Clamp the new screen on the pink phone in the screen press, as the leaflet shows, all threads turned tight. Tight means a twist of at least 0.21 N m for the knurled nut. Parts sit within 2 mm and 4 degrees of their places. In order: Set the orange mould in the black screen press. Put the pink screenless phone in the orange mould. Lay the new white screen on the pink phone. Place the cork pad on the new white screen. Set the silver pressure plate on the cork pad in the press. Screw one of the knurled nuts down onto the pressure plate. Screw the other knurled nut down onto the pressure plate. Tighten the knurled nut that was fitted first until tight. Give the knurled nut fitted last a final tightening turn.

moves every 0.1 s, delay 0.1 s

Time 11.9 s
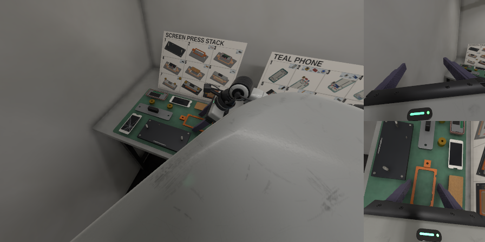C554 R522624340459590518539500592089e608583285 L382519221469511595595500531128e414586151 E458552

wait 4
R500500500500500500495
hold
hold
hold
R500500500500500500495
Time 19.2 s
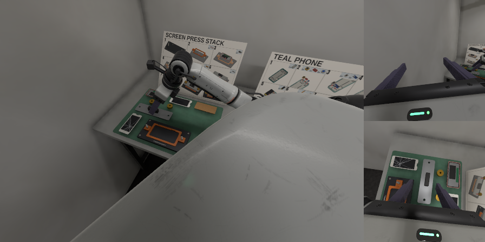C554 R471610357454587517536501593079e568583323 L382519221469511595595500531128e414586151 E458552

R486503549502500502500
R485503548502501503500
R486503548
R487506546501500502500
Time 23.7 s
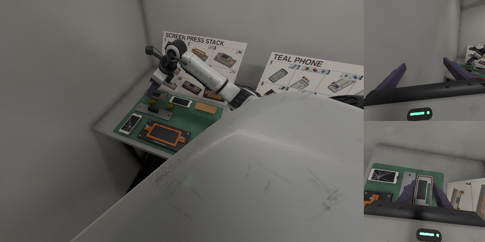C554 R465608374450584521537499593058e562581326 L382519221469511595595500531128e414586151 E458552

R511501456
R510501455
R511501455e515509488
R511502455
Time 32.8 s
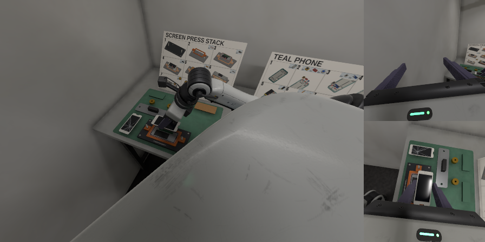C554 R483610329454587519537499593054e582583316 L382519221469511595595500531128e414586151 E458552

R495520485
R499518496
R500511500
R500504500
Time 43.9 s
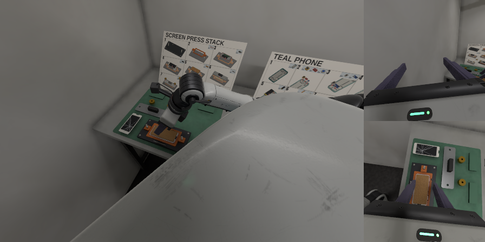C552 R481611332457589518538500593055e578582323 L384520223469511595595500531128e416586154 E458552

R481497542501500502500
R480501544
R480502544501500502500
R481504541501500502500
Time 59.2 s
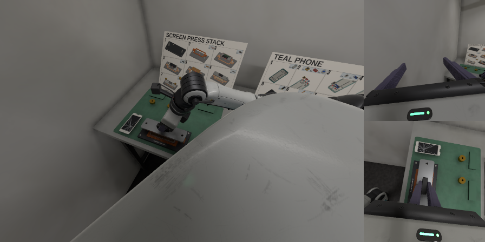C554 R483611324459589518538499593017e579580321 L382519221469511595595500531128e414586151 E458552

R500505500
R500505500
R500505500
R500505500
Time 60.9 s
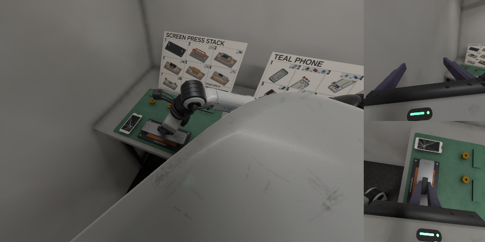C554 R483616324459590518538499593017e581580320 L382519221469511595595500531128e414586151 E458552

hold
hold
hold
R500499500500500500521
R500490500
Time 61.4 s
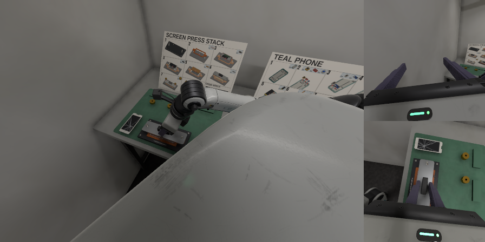C554 R483616324459589518538499593040e581580320 L382520221469511595595500531128e414586151 E458552

R500481500
R500477502
R501479506500498499500
R502489515503491494500
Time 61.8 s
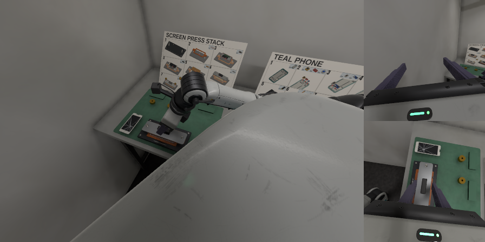C554 R483608325459589518537499593050e578578323 L382520221469511595595500531128e414586151 E458552

R503500525506482489500
R504505534507474485500
R505506540506469483500
R505506542505467482500
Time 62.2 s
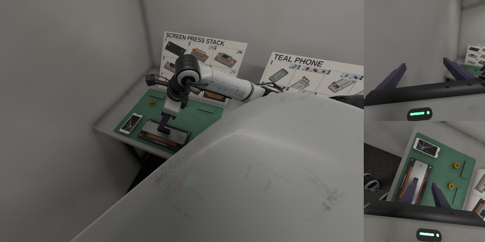C554 R484607335468594515512488599050e574573328 L382520221469511595595500531128e414586151 E458552

R505506541503466483500
R505506541501465485500
R505506541499465486500
R505511539498468488500
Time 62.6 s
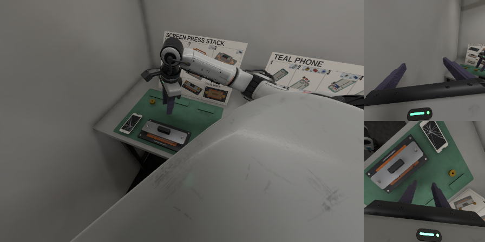C554 R487610355489599506452490587050e562565336 L382519221469511594595500531128e414586151 E458552

R504516535497473490500
R503519523498484495500
R501518511
R500512503
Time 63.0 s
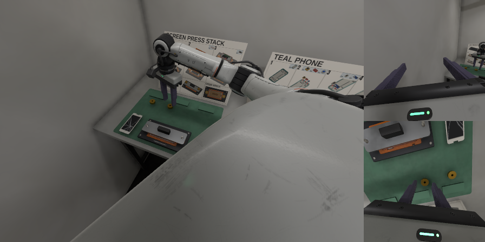C554 R488616367500600499427500568050e555563337 L382520221469511594595500531128e414586151 E458552

hold
R500501500501500500500
hold
hold
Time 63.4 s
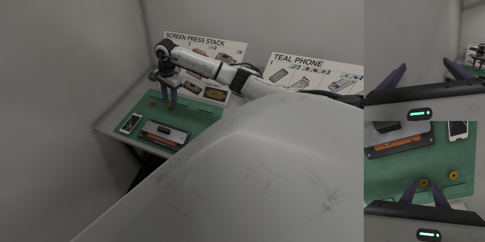C554 R488619368500600500426500567050e556564337 L382520221469511595595500531128e414586151 E458552

R500506500500500500492
R500512499
R500513499
R500511499
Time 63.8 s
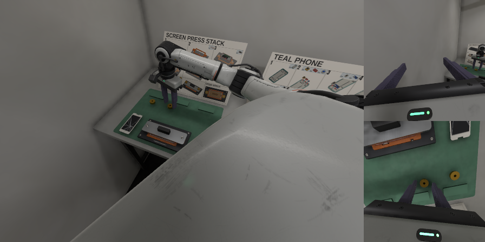C554 R488622368500600500426500567050e556565337 L382520221469511595595500531128e414586151 E458552

R500507499
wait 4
R500500500500500500460
R500500500500500500460
R500500500500500500460
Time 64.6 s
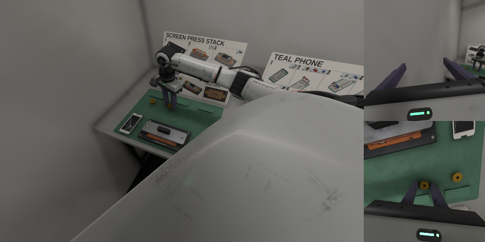C554 R488625368500600500426500567042e556566336 L382519221469511595595500531128e414586151 E458552

hold
R500500500500500500464
hold
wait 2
R500488500500489500500e498498501
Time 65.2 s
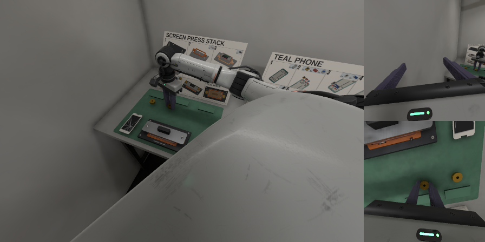C554 R488625368500600500426500567028e556566336 L382519221469511595595500531128e414586151 E458552

R500475500500476499500
R501465497500465499500
R503462490500458500500
R507473476500455500500e515480506
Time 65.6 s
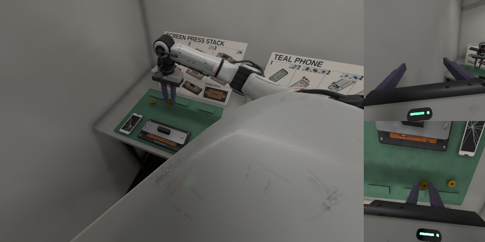C554 R489611366500600501403499524028e557560338 L382520221469511595595500531128e414586151 E458552

R511488463499455499500
R513497457499455499500
R514501455499454499500
R514502454499454499500
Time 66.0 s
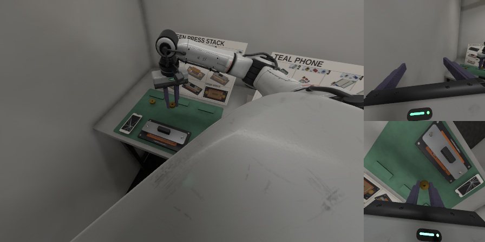C554 R493608351500600501407500464028e564556338 L382520221469511595595500531128e414586151 E458552

R513502454499455499500
R513502455499455499500
R513503455499454499500
R513502456499455499500
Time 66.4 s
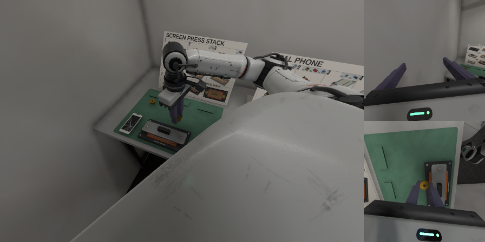C554 R500609328500600501460501408028e573555337 L382520221469511595595500531128e414586151 E458552

R512503460499459500500
R508508472499473500500
R504512485499487499500
R501508495499495499500
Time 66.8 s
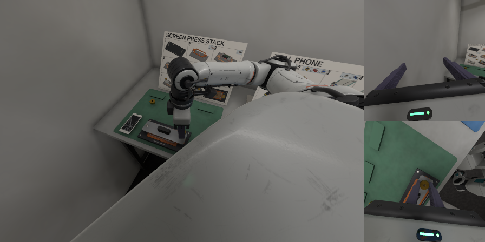C552 R506613318500600501502501400028e577557338 L384520223470511595595500531128e416587154 E458552

R500503499
hold
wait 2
R500500500
R500501500
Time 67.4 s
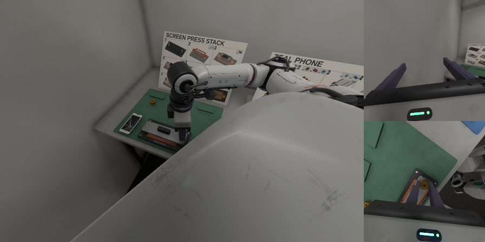C554 R503613315500600500503500400028e574557336 L382520221469511595595500531128e414586151 E458552

R500503500
R500505500
R500505500
R500505501
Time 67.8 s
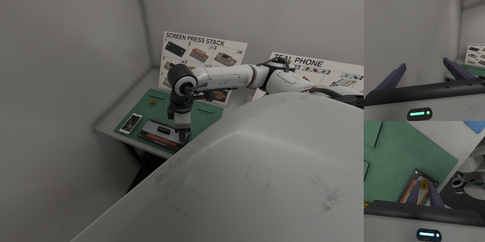C554 R503615315500600500503500400028e575557335 L382520221469511595595500531128e414586151 E458552

R500505501
hold
hold
hold
R500501500501523500500
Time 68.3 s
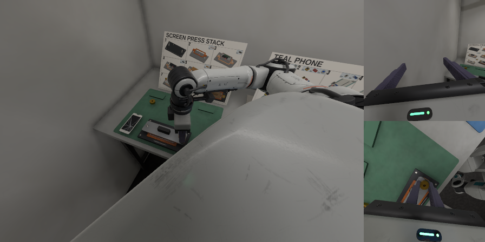C552 R499618318500600500503500400028e571559338 L378521223469511594595500531128e411588154 E458552

R500501500501546500500
R500501500500553501500
R500501500500553501500
R500501500500554500500
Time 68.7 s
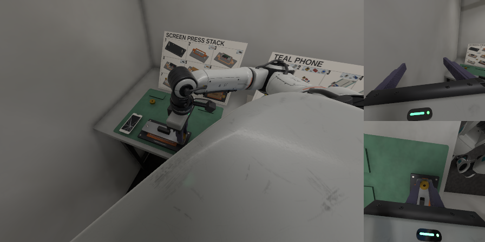C554 R503616316500600500451500413028e575559335 L382520221469511595595500531128e414586151 E458552

R500501500500554500500
R500501500500554500500
R500501499500554500500
R500501499500554501500
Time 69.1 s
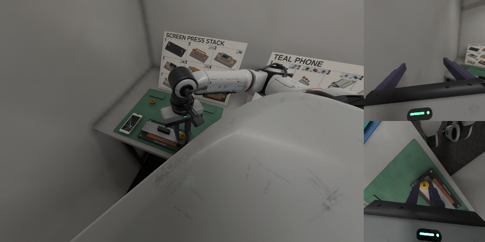C554 R503616316500600500401500486028e575562334 L382520221469511595595500531128e414586151 E458552

R499501499500554501500
R499501499500554500500
R499501499500554501500e500500500
R499501500500554501500
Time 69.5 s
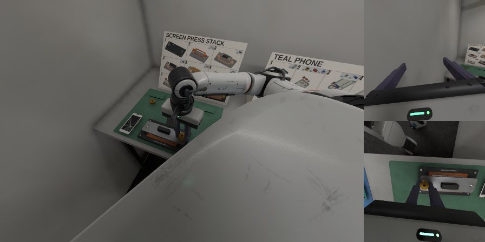C554 R504616316501600501416500555028e574564333 L382520221469511595595500531128e414586151 E458552

R499501500500554501500
R499501500500554501500
R498501500500554501500e501497501
R498501500500554501500
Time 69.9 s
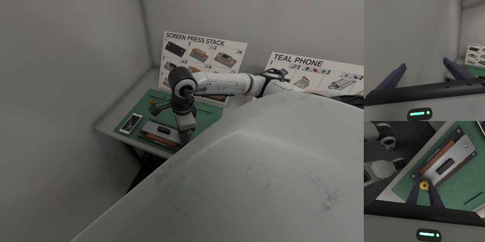C552 R506617318501600500493500600028e577565335 L384520223470511595595500531128e416587154 E458552

R498501500500554501500
R498501501501554501500e500503499
R499501501501554501500e502495502
R499501501501554501500
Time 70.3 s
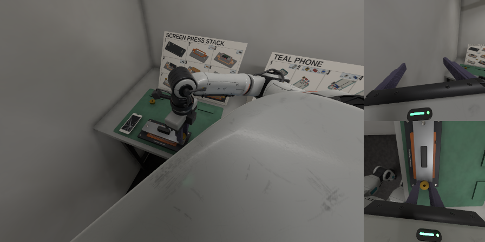C552 R506617318501600500568500573028e577565335 L384520223469511595595500531128e416587154 E458552

R499501501501554501500
R499501501501554501500e500500500
R499501501500554500500e500495502
R499501501500554500500
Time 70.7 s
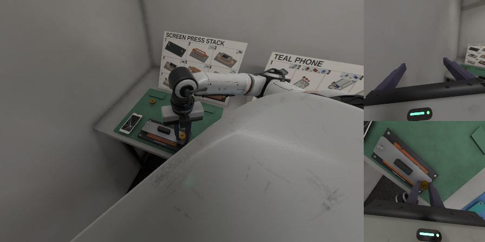C554 R503616315500600500600500500028e575563333 L382519221469511595595500531128e414586151 E458552

R499501501500554500500
R500501501500554501500
R500501501501550501500
R500501501501531500500
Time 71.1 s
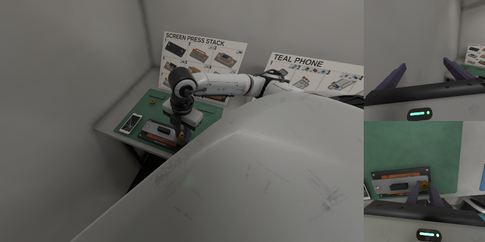C554 R503616315500600500575500434028e575566332 L382520221469511595595500531128e414586151 E458552

R500501501500511500500
hold
hold
R500500500
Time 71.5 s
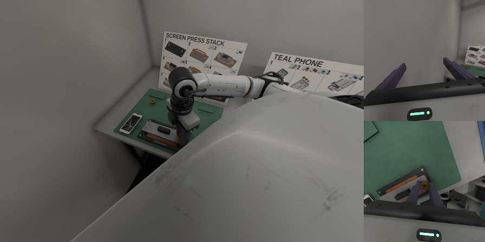C552 R499618318500600500554500416028e570569334 L378521223469511594595500531128e411588154 E458552

hold
hold
hold
R500500500500500500510
R500500500500500500509
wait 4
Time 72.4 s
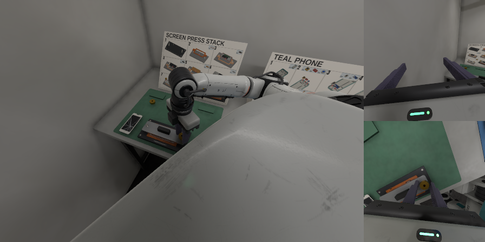C554 R503616315500600500554500416037e574567331 L382520221469511595595500531128e414586151 E458552

R500500500500491500500
R500501501500470500500
R500501501500453500500
R500500500500447500500
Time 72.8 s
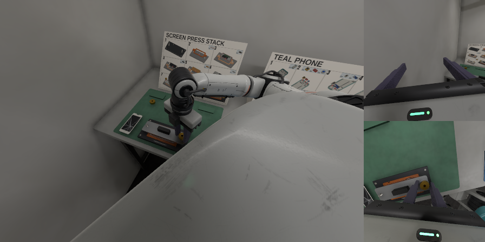C554 R503616316500600500583500444037e575565332 L382520221469511595595500531128e414586151 E458552

R501500500501446500500
R501500500501446500500
R500500500500446500500
R500500500500446499500
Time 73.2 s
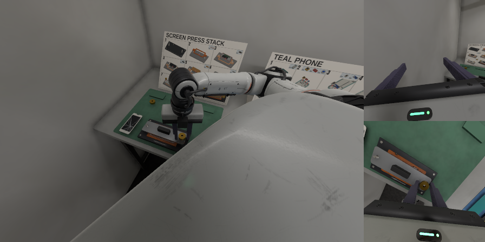C554 R503616316500600500597500522037e575563333 L382520221469511595595500531128e414586151 E458552

R500500500500447499500
R499500500500447500500
R500500500500446500500
R500499500500446500500
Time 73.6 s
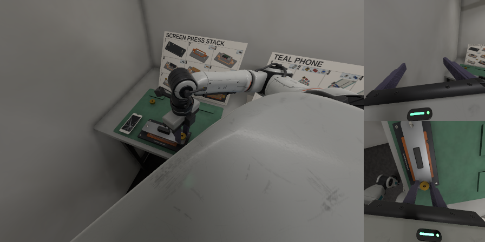C554 R503616316500600501550499586037e575560334 L382520221469511595595500531128e414586151 E458552

R500500500499446500500
R500500500499446500500
R500500500500446500500
R501500500501446500500
